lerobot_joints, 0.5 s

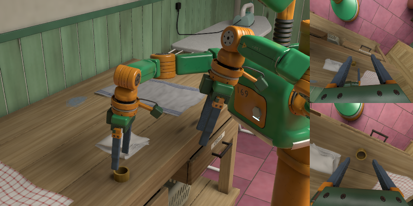R joints 91 10 -79 57 77 -99 84, 466 -84 919, 9 -7 -99, 62 78 0, 71. L joints 128 36 -89 118 115 -88 58, 315 71 1037, 24 -11 -96, 43 90 0, 60. Torso joints 748. Camera 718 715 1451, -37 -83 -41, -92 40 0
{"right_j1.pos": 90.8, "right_j2.pos": 9.9, "right_j3.pos": -78.6, "right_j4.pos": 57.0, "right_j5.pos": 77.5, "right_j6.pos": -99.4, "right_j7.pos": 83.9, "right_grip.pos": 88, "left_j1.pos": 128.1, "left_j2.pos": 36.2, "left_j3.pos": -88.8, "left_j4.pos": 118.1, "left_j5.pos": 115.1, "left_j6.pos": -87.7, "left_j7.pos": 58.4, "left_grip.pos": 75, "t1.pos": 748.2}

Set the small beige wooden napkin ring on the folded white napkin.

{"right_j1.pos": 89.4, "right_j2.pos": 10.6, "right_j3.pos": -79.0, "right_j4.pos": 59.0, "right_j5.pos": 76.4, "right_j6.pos": -98.0, "right_j7.pos": 85.2, "right_grip.pos": 84, "left_j1.pos": 128.1, "left_j2.pos": 36.2, "left_j3.pos": -88.8, "left_j4.pos": 118.0, "left_j5.pos": 115.1, "left_j6.pos": -87.7, "left_j7.pos": 58.4, "left_grip.pos": 75, "t1.pos": 748.1}
